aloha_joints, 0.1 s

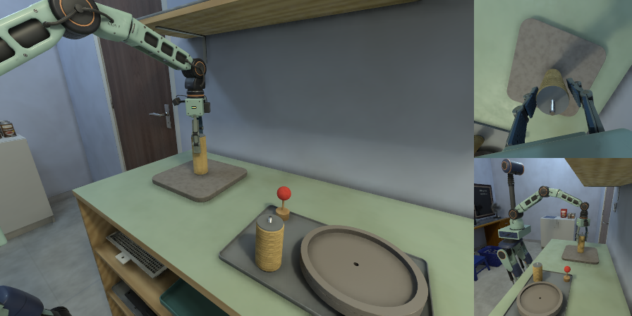R joints 2 51 -2 62 2 67 -130, 664 -32 984, -1 0 -100, 81 59 0, 69. Torso joints 394. Base. Camera 96 -641 1232, 75 56 -35, 59 -80 -1
[0.031, 0.889, -0.040, 1.084, 0.036, 1.175, -2.271, 0.50, 0.394, 0.000, 0.000, 0.000]

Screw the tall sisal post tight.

[0.081, 0.890, 0.059, 1.084, -0.052, 1.175, -2.664, 0.50, 0.394, 0.000, 0.000, 0.000]
